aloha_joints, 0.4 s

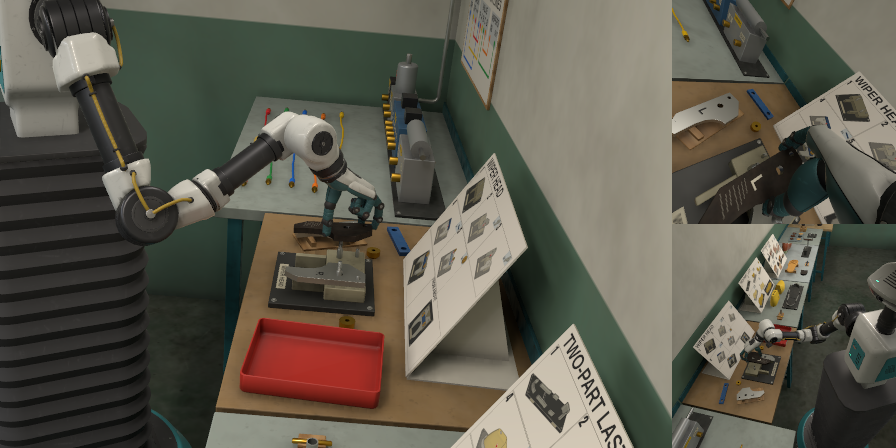R joints 9 30 112 29 -81 6, 476 -341 125, 0 0 -100, 100 9 0, 78, tips 15 2 126, 25 87 128, 3 103 125, -10 43 56, -22 42 51. Torso joints 435. Base. Camera -192 -1529 764, 43 80 -42, 89 -44 9
[0.154, 0.522, 1.961, 0.512, -1.411, 0.113, 0.81, 0.015, 0.002, 0.126, 0.025, 0.087, 0.128, 0.003, 0.103, 0.125, -0.010, 0.043, 0.056, -0.022, 0.042, 0.051, 0.435, 0.000, 0.000, 0.000]

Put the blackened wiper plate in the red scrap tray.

[0.079, 0.732, 1.946, 0.680, -1.283, 0.172, 0.66, 0.017, 0.053, 0.117, 0.021, 0.070, 0.127, 0.006, 0.067, 0.121, -0.010, 0.043, 0.056, -0.021, 0.041, 0.051, 0.435, 0.000, 0.000, 0.000]
